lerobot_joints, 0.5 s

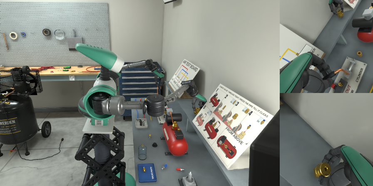R joints 97 19 -85 67 -113 67 -138, 655 -28 255, -1 0 -100, 98 18 -1, 29, tips 15 24 124, 24 68 125, 6 67 125, -10 43 56, -22 42 51. L joints 84 91 -64 113 101 -68 -7, 443 351 302, 1 0 -100, -87 50 -1, 8, tips 15 -35 124, 23 -58 125, 6 -58 125, -10 -43 56, -22 -42 51. Torso joints 299. Base. Camera 184 -1119 818, 6 93 -37, 100 -6 0
{"right_j1.pos": 96.9, "right_j2.pos": 18.6, "right_j3.pos": -85.4, "right_j4.pos": 66.7, "right_j5.pos": -113.0, "right_j6.pos": 67.3, "right_j7.pos": -138.2, "right_grip.pos": 30, "right_thumb_x.pos": 14.7, "right_thumb_y.pos": 23.6, "right_thumb_z.pos": 124.0, "right_index_x.pos": 24.1, "right_index_y.pos": 67.8, "right_index_z.pos": 124.9, "right_middle_x.pos": 5.8, "right_middle_y.pos": 67.2, "right_middle_z.pos": 125.0, "right_ring_x.pos": -9.9, "right_ring_y.pos": 42.6, "right_ring_z.pos": 55.7, "right_little_x.pos": -22.0, "right_little_y.pos": 41.9, "right_little_z.pos": 50.9, "left_j1.pos": 84.3, "left_j2.pos": 90.6, "left_j3.pos": -64.0, "left_j4.pos": 112.9, "left_j5.pos": 100.7, "left_j6.pos": -67.8, "left_j7.pos": -7.2, "left_grip.pos": 9, "left_thumb_x.pos": 15.4, "left_thumb_y.pos": -34.6, "left_thumb_z.pos": 123.6, "left_index_x.pos": 23.4, "left_index_y.pos": -57.7, "left_index_z.pos": 125.5, "left_middle_x.pos": 6.5, "left_middle_y.pos": -57.9, "left_middle_z.pos": 125.2, "left_ring_x.pos": -10.1, "left_ring_y.pos": -43.1, "left_ring_z.pos": 55.8, "left_little_x.pos": -22.2, "left_little_y.pos": -42.2, "left_little_z.pos": 50.6, "t1.pos": 299.1, "forward.pos": 0.0, "left.pos": 0.0, "turn_left.pos": 0.0}

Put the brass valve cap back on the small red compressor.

{"right_j1.pos": 96.9, "right_j2.pos": 23.3, "right_j3.pos": -85.3, "right_j4.pos": 74.5, "right_j5.pos": -112.9, "right_j6.pos": 68.0, "right_j7.pos": -137.1, "right_grip.pos": 14, "right_thumb_x.pos": 16.2, "right_thumb_y.pos": 44.1, "right_thumb_z.pos": 118.2, "right_index_x.pos": 22.8, "right_index_y.pos": 57.9, "right_index_z.pos": 122.1, "right_middle_x.pos": 5.4, "right_middle_y.pos": 58.0, "right_middle_z.pos": 121.6, "right_ring_x.pos": -10.0, "right_ring_y.pos": 42.8, "right_ring_z.pos": 55.5, "right_little_x.pos": -21.2, "right_little_y.pos": 41.1, "right_little_z.pos": 51.7, "left_j1.pos": 84.4, "left_j2.pos": 90.6, "left_j3.pos": -64.0, "left_j4.pos": 113.1, "left_j5.pos": 100.7, "left_j6.pos": -67.8, "left_j7.pos": -7.1, "left_grip.pos": 0, "left_thumb_x.pos": 16.6, "left_thumb_y.pos": -47.6, "left_thumb_z.pos": 119.5, "left_index_x.pos": 22.6, "left_index_y.pos": -51.1, "left_index_z.pos": 122.9, "left_middle_x.pos": 5.3, "left_middle_y.pos": -52.3, "left_middle_z.pos": 123.1, "left_ring_x.pos": -10.2, "left_ring_y.pos": -43.2, "left_ring_z.pos": 55.7, "left_little_x.pos": -21.8, "left_little_y.pos": -42.3, "left_little_z.pos": 50.7, "t1.pos": 299.2, "forward.pos": -0.1, "left.pos": 0.0, "turn_left.pos": 0.0}
